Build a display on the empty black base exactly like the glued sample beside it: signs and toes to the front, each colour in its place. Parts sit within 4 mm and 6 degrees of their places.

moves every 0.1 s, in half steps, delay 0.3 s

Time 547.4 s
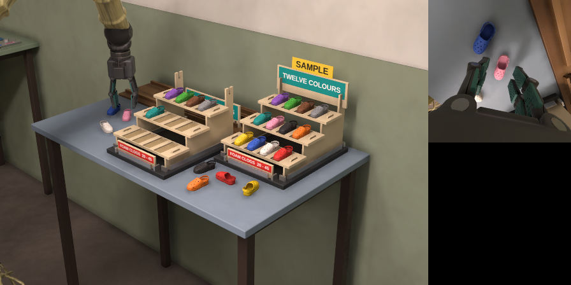C525 R425682720501600501600499495050e407528649

R500534500500498500500
R500518500
R500506498500500500500
hold
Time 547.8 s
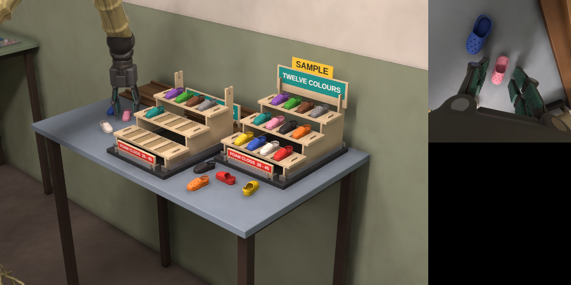C525 R426689719500600501600500495050e409532652

R500500500500500500473
hold
hold
hold
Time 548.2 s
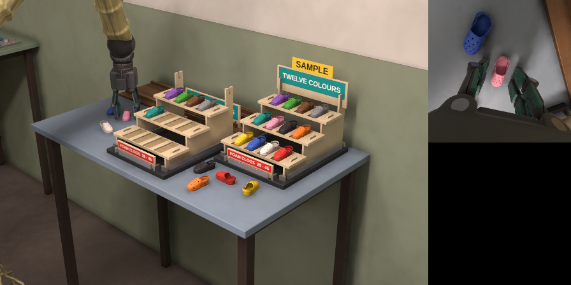C525 R426691719500600501600500496050e410534653

hold
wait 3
R500486498
R498472490500504500500
R497454466500512500500
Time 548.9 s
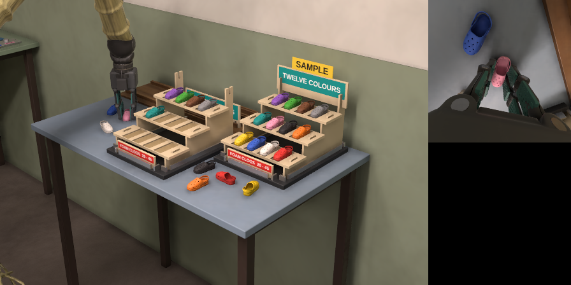C525 R426691719500600501600500496026e410534653

R498444440500522500500
R503438422500532500500
R508440410500536500500
R516442409500538500500
